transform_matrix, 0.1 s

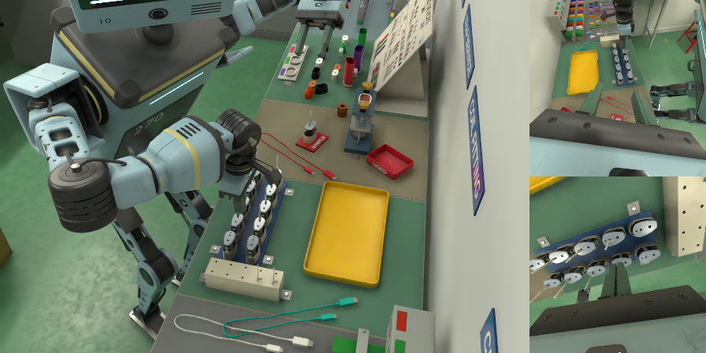R 440 -90 892, -2 1 -100, 34 -94 -1, 1. L 364 263 1093, 23 -76 -61, -97 -14 -20, 50. Base. Camera 991 -685 1720, -46 57 -67, 78 63 0
right matrix: 0.941 0.339 -0.018 0.440 0.339 -0.941 0.005 -0.090 -0.016 -0.011 -1.000 0.892; gripper: 0.001
left matrix: -0.068 -0.970 0.235 0.364 -0.637 -0.139 -0.758 0.263 0.768 -0.201 -0.609 1.093; gripper: 0.050
base: 0.000 0.000 0.000

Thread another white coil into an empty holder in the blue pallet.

right matrix: 0.940 0.340 -0.018 0.440 0.340 -0.940 0.005 -0.090 -0.015 -0.011 -1.000 0.892; gripper: 0.000
